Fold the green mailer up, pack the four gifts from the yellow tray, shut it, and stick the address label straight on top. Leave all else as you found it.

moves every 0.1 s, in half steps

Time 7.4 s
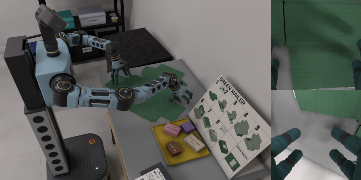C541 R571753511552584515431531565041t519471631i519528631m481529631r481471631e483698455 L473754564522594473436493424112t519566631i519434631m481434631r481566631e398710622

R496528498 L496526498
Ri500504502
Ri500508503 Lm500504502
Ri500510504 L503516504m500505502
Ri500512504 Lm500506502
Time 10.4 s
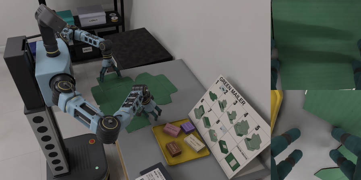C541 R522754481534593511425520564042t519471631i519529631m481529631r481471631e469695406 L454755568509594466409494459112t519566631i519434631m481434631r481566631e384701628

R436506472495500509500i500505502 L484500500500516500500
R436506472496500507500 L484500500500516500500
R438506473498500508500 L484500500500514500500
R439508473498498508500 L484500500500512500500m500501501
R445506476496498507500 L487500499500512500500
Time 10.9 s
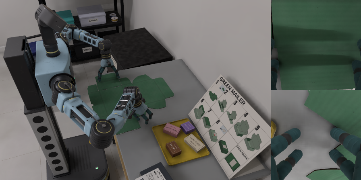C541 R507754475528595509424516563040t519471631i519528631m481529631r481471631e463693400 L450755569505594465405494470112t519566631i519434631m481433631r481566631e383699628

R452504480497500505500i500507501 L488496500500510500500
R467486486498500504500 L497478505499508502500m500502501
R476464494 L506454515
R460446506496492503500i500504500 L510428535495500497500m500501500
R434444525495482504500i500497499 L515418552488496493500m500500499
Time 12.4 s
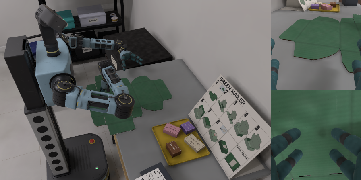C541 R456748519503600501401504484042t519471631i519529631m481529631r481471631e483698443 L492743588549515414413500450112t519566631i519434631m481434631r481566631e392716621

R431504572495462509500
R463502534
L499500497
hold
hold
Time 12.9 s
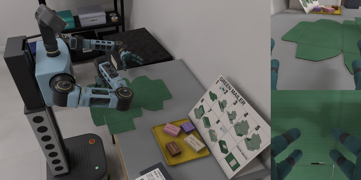C541 R450749525500600500404500472042t519471631i519529631m481529631r481471631e482700456 L493743588550514415414500449112t519566631i519434631m481434631r481566631e392717620

hold
hold
hold
R501500498
hold
hold
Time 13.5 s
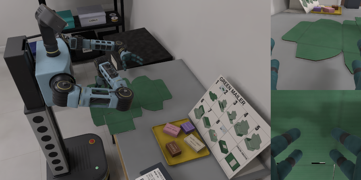C541 R450749526500600500404500472042t519471631i519529631m481529631r481471631e482700456 L493743589550514415414500449112t519566631i519434631m481434631r481566631e392717620

hold
L499498497
R503500499 L503498499 B499500500
R508500502 L506498501 B496499500
R511500504 L511498504 B493499500
R515498506500500500500 L516496504 B491499500
R520498509 L521498507 B489498500
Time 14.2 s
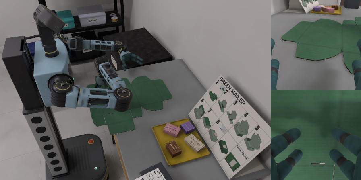C541 R449749525500600500404500472042t519471631i519529631m481529631r481471631e480699455 L492743588550514415414500449112t519566631i519434631m481434631r481566631e392718618

R526498510 L526498510 B488498500
R531498510 L528498511 B486498500
R532500513 L532498513 B485498500
R531500515 L532498513 B485497501
R530500512 L532498513 B486497501
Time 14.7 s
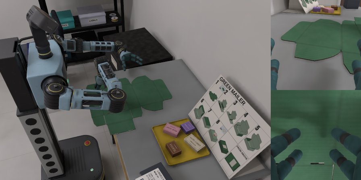C541 R449749525500600500404500471042t519471631i519529631m481529631r481471631e473699453 L492743588550513414414500449112t519566631i519434631m481434631r481566631e393719612

R530500512 L530498512 B487498500
R528500511 L528498511 B488499500
R524498511 L525498509 B489499500
R518498508 L518498508 B491498500
R514498503 L514498503 B494499500
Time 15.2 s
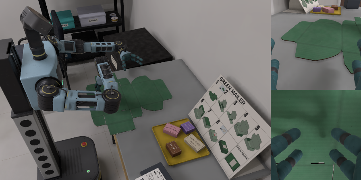C541 R449749526500600500404500471042t519471631i519529631m481529631r481471631e467698451 L492743589550513415414500449112t519566631i519434631m481434631r481566631e396718606

R511500501 L509498500 B497499500
hold
hold
hold
hold
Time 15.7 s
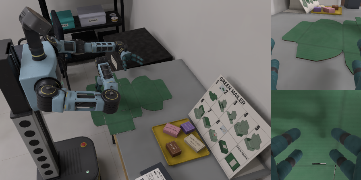C541 R450749526500600500404500471042t519471631i519529631m481529631r481471631e467698451 L493743589550513415414500449112t519566631i519434631m481434631r481566631e397717605

Lt500501500i500499500m500499500r500501500
Lt500507497i500493497m500493497r500508497
Lt500517491i500483491m500483491r500518491
Lt500524485i500476485m500476485r500524485
Lt500521484i500478484m500478484r500522484
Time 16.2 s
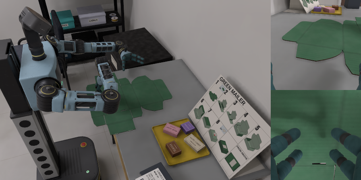C541 R450749526500600500404500471042t519471631i519529631m481529631r481471631e467698451 L493743589550513415414500449112t519582623i519420624m481420624r481580624e397717605

Lt500513489i500485488
hold
hold
hold
R498524499 L520510504
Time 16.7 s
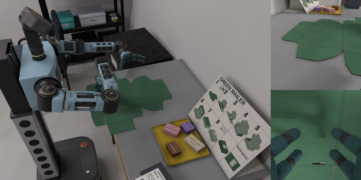C541 R450749526500600500404500471042t519471631i519529631m481529631r481471631e467698451 L493743589551513415414500449112t519593614i519406613m481406613r481591615e397717605

R497546501 L537520511
R498548499502500496500 L535516508502502501500
R499534497502500492500 L519508499
R495516497505500482500
R490506497507500474500
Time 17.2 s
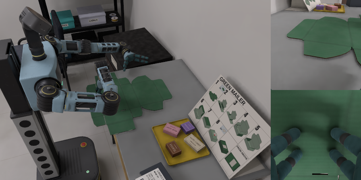C541 R450756526504600501404505471042t519471631i519528631m481529631r481471631e466700451 L498746590550514414414500450112t519593614i519406613m481406613r481591615e410713598

R490506497510500469500 Lt500501499
R493506496511500467500
R495504497512500466500i500502501m500502501
R493506496512500466500t500501500i500502501
R493506496510500465500i500502501m500502501
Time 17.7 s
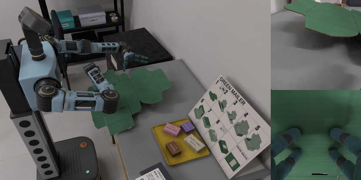C541 R449756525529595509409530473041t519471631i519528631m481528631r481471631e466699452 L498746590550514414414500450112t519593614i519406613m481406613r481591615e410713598

R493506496510500465500
R495506497510500465500i500503501
R495506497511500467500m500503501
R498506499508502477500i500503501
Ri500503501
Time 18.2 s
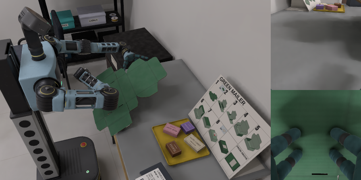C541 R448756525551585515419553476041t519471631i519528631m481528631r481471631e465699457 L498746590550514414414500450112t519593614i519406613m481406613r481591615e410713598

Rm500503501
R503504499501500498500
Ri500504501
hold
Rm500503501 L499498493
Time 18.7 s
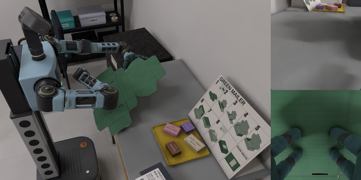C541 R448755525552584515420554476041t519472631i519529631m481529631r481471631e465699457 L498746590550514414414500450112t519593614i519406613m481406613r481591615e410713598

R503506499 L507496467
L516494438
L522494414
L525496404
L527498401499498497500
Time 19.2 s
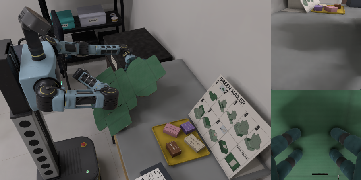C541 R448755525552584515420554476041t519471631i519529631m481529631r481471631e465699457 L502745577550515414414500450112t519593614i519406613m481406613r481591615e405718599

Rt500499499i500504501 L527498405e498518487
L518494426
Rt500499500 L508490448
R504506500500500504500 L501490473
R506508501497500510500m500504501 L498492487
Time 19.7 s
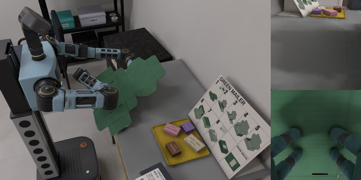C541 R448755525552584516420554476042t519470631i519529631m481529631r481471631e465698457 L506744563551514415414501449112t519593614i519406613m481406613r481591615e404721597

R508510502495500518500 L499500497502500501500
R511512501494502524500 L502504501
R511512501494502524500t500501500i500505501 L504508502504500502500
R511514501492500523500 L502508501
R509516500493500521500t500501501r500501501 L500508500503500504500t501502498
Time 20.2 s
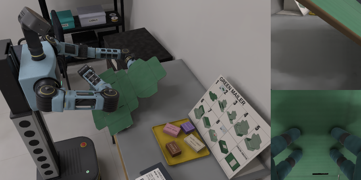C541 R448756525538592511412540474042t519471630i519530631m481530631r481471630e466699454 L506745563551516415414501449112t518593614i519406613m481406613r481591615e404721597

R509518500495500522500r500500501 L500506500503500504500
R509518500495500522500i500503500 L498506499504500505500t501504497
R509520500495500522500m500502500 L496506498
R507520499492500523500i500502500 L495506497504498505500t502505496
R507522499492500523500i500501500r500499501 L492504498504498505500t502505495
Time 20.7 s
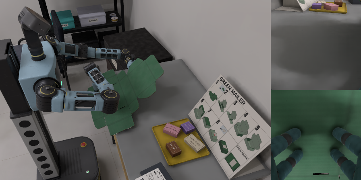C541 R449756526525596508407526473044t519472631i519531631m481531631r481472631e466699452 L505747563551519416414501448112t518592615i519406613m481406613r481591615e404721598

R504522500494500524500i500501500m500501500 L490504497504498505500t502505494
R504522500494500524500t500499501i500499500 L489506496504500505500t502505494
R503522499494500524500m500500501 L489506496504500505500t502505494
R503520499494500524500i500499500r500498501 L487506495503502504500
R503520499494500524500m500499500 L486506492503504504500t502508492
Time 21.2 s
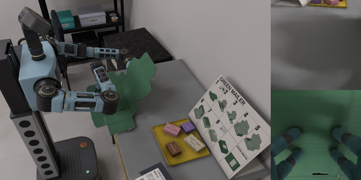C541 R450756526511599503405511472044t519471631i519531631m481530631r481471631e466700451 L503749563551523417415502448112t518591616i519406613m481406613r481591615e401721600

R503518499495500522500i500498500 L487506491
R501518498496500516500 Lt502508492
R499518497497500510500r500498501 L494502499t502506493
Ri500498500m500499500 L496500500499502502500
Rt500500501 Lt502504495
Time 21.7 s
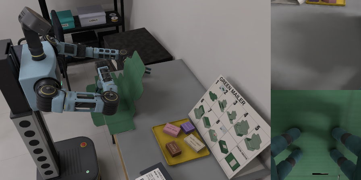C541 R450756526501600501404502472043t519471631i519530631m481530631r481471631e466701451 L502750562550524417414501449112t519596611i519406613m481406613r481591615e400721600

Ri500497500 Lt501503496
Rr500499501
L496496498t501502496
L487490491503508495500t500502497
Rm500499501 L476480482509514487500
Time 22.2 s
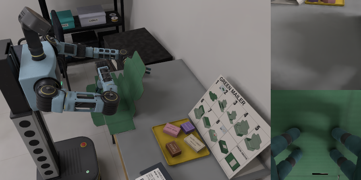C541 R450756526501600501404501472043t519470632i519530631m481529631r481471632e466701451 L501750561549524416413502450112t520591615i519406613m481406613r481591615e400721600

Ri500497501 L469466474516522470500
Ri500496501m500499501 L466456466524528452500t500508491
L464450462525530438500t499509491
Rt500501500 L461450463524530431500t499508491e479506509
Rm500499500 L453454465517530427500t499505494e474512506
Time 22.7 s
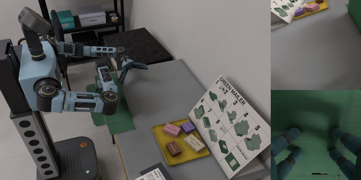C541 R450756526500600500404501472043t519470632i519529631m481529631r481470632e466701451 L494740554541523412414540470112t519596612i519406613m481406613r481591615e395722603

Rt500502500 L448458469511528426500e470518502
Ri500496500 L443464471505524425500e463526496
Rr500501500 L438472475503522428500t499507491
L437480477502520430500t499508490
L441486479503516436500t498508489
